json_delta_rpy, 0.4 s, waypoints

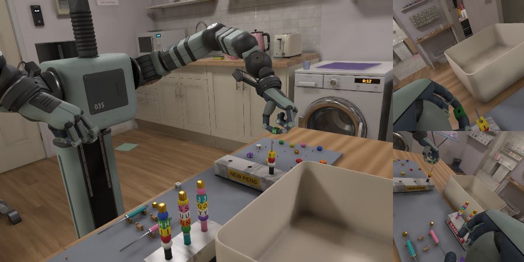R 470 -273 221, -14 32 -94, 91 41 0, 16, tips 14 19 90, 14 59 92, 5 36 63, -8 34 55. L 665 114 152, 2 -43 -90, -100 2 -3, 4, tips 15 -27 90, 15 -49 92, 5 -37 53, -8 -36 47. Base. Camera 1002 -510 410, -66 68 -32, 74 67 -8

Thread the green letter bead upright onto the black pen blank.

{"right": {"position": {"x": 0.0, "y": -0.1, "z": 0.0}, "thumb": {"thumb_x": 0.1, "thumb_y": 0.1, "thumb_z": 0.0}, "middle": {"middle_x": 0.0, "middle_y": 0.0, "middle_z": 0.1}, "ring": {"ring_x": 0.0, "ring_y": 0.0, "ring_z": -0.8}}, "left": {"position": {"x": 1.6, "y": -19.7, "z": -3.7}, "rotation": {"roll": 0.4, "pitch": -0.2, "yaw": 6.0}, "grip": 0.00, "thumb": {"thumb_x": 0.2, "thumb_y": -5.9, "thumb_z": -2.4}, "index": {"index_x": 1.1, "index_y": 5.6, "index_z": -2.7}, "middle": {"middle_x": 0.0, "middle_y": 0.0, "middle_z": -0.1}, "ring": {"ring_x": 0.0, "ring_y": 0.0, "ring_z": -0.1}}, "base": {"forward": 0.0, "left": 0.1, "turn_left": 0.0}}
